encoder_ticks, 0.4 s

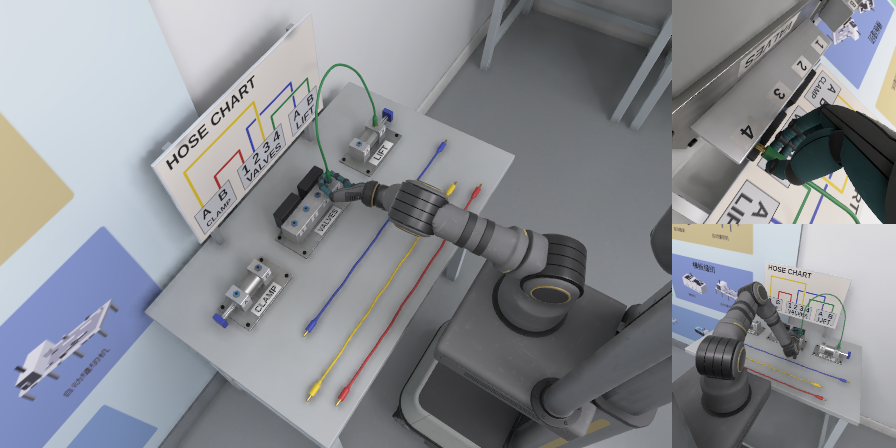R joints -18 68 -33 106 -10 -82 -52, 616 -69 86, 90 -41 -11, 42 91 4, 8, tips 12 28 104, 20 48 105, 6 49 105. Torso joints 580. Base. Camera 110 510 1152, 33 -38 -86, -82 -56 -7
1848,2822,1667,3253,1940,1119,1451,8,12,28,104,20,48,105,6,49,105,580,0,0,2048

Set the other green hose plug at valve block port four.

1850,2823,1669,3253,1938,1119,1455,0,16,49,96,17,35,100,4,41,101,580,0,0,2048
